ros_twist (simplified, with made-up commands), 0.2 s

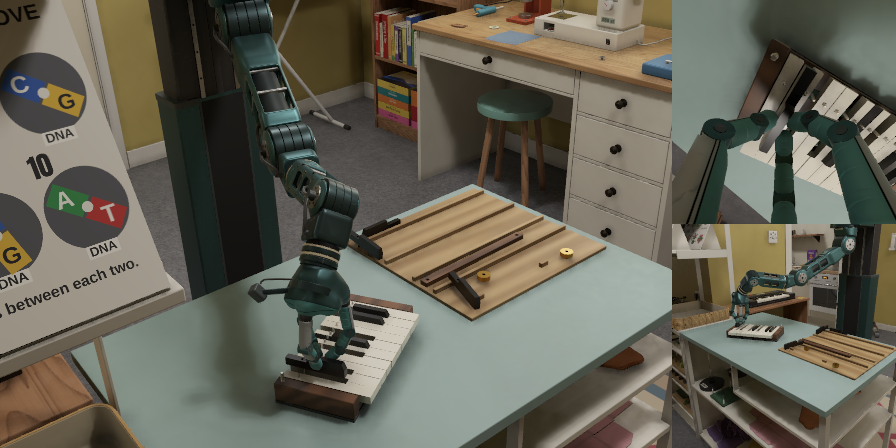R 661 -249 76, 5 -5 -100, -47 88 -7, 11, tips 0 -16 153, 10 6 152, -11 6 152. Base. Camera 1498 -779 836, -73 50 -47, 59 80 -6

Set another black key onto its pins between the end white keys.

twist: {linear: {x: 0.000, y: 0.001, z: -0.016}, angular: {x: 0.00, y: 0.00, z: 0.00}}
gripper: {position: 0.000}
thumb: {thumb_x: 0.000, thumb_y: 0.000, thumb_z: 0.000}
index: {index_x: 0.000, index_y: 0.000, index_z: 0.000}
middle: {middle_x: 0.000, middle_y: 0.000, middle_z: 0.000}
cmd_vel: {linear: {x: 0.000, y: 0.000}, angular: {z: 0.00}}
